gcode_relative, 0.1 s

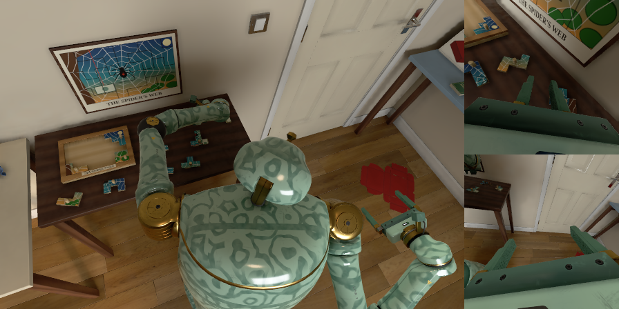R 180 -446 250, 89 17 -43, 36 -85 40, 110. L 643 231 92, 38 70 -61, 88 -48 0, 32. Base. Camera -129 121 1035, 51 -9 -85, -1 -100 9

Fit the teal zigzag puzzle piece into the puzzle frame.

T2 G91 G1 X7.9 Y-23.2 Z0.4 A0.0 B-0.2 C-5.2 S31.7
